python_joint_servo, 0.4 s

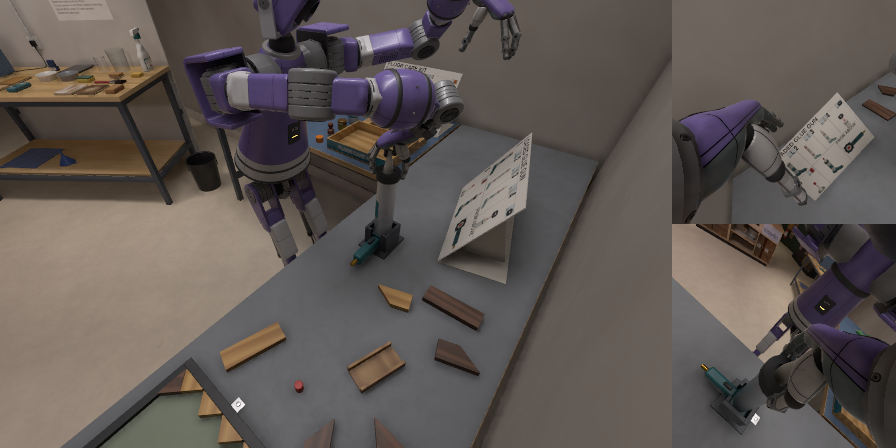R joints 116 2 -107 67 -46 105 48, 404 17 1091, 0 0 -100, -97 -25 0, 60, tips 15 9 124, 24 83 125, 7 84 125, -10 43 56. L joints 106 58 -42 99 74 -109 30, 464 320 1334, 0 0 -100, -100 0 0, 96, tips 15 12 123, 21 -106 124, 4 -106 125, -13 -107 122. Torso joints 508. Base. Camera 789 -593 1546, -52 53 -67, 74 68 -3
right.servo_j([2.018, 0.043, -1.875, 1.168, -0.805, 1.827, 0.832])
right.gripper.move(0.060)
right.move_thumb(0.015, 0.009, 0.124)
right.move_index(0.024, 0.083, 0.125)
right.move_middle(0.007, 0.084, 0.125)
right.move_ring(-0.010, 0.043, 0.056)
left.servo_j([1.854, 1.019, -0.726, 1.720, 1.294, -1.901, 0.519])
left.gripper.move(0.096)
left.move_thumb(0.015, 0.012, 0.123)
left.move_index(0.021, -0.106, 0.124)
left.move_middle(0.004, -0.106, 0.125)
left.move_ring(-0.013, -0.107, 0.122)
torso.move(0.508)
base.move(0.000, 0.000, 0.000)

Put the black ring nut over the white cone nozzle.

right.servo_j([2.021, 0.010, -1.871, 1.176, -0.866, 1.877, 0.697])
right.gripper.move(0.067)
right.move_thumb(0.015, 0.005, 0.124)
right.move_index(0.024, 0.088, 0.125)
right.move_middle(0.007, 0.088, 0.125)
left.servo_j([1.854, 1.020, -0.725, 1.721, 1.294, -1.901, 0.519])
